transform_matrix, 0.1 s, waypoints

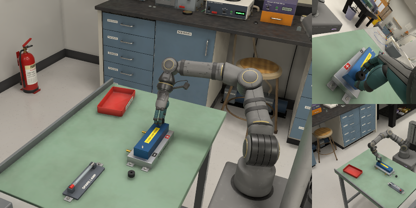R 457 -94 85, 0 0 -100, -2 100 0, 31, tips 12 17 104, 17 61 105, 3 60 105. Base. Camera 43 1015 842, 32 -80 -50, -92 -40 5
matrix: -1.000 -0.021 0.000 0.457 -0.021 1.000 -0.001 -0.094 0.000 -0.001 -1.000 0.085; gripper: 0.031; thumb: 0.012 0.017 0.104; index: 0.017 0.061 0.105; middle: 0.003 0.060 0.105
base: 0.000 0.000 0.000

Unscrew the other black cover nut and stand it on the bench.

matrix: -0.635 0.773 0.000 0.457 0.773 0.635 -0.001 -0.094 -0.001 0.000 -1.000 0.086; gripper: 0.032; index: 0.018 0.061 0.105; middle: 0.003 0.062 0.105
base: 0.000 0.000 0.001
